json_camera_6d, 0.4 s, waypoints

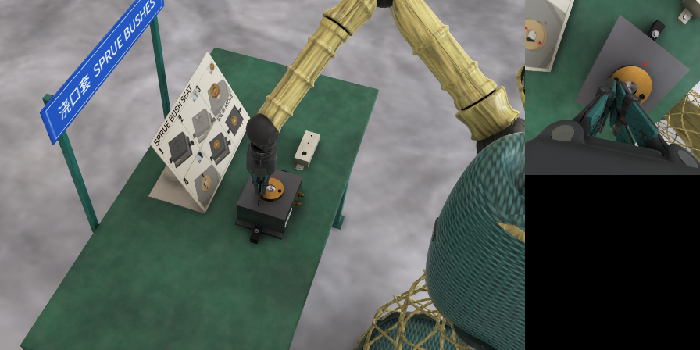R -5 26 1704, -2 63 78, 100 8 -4, 4. Camera 1477, 2 -62 -78
{"arm": {"position": [-0.005, 0.026, 1.704], "rotation": [0.087, -0.775, 0.625, 0.996, 0.080, -0.039], "gripper": 0.004}}

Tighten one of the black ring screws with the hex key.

{"arm": {"position": [-0.019, 0.019, 1.710], "rotation": [0.851, -0.400, 0.341, 0.525, 0.674, -0.520], "gripper": 0.000}}
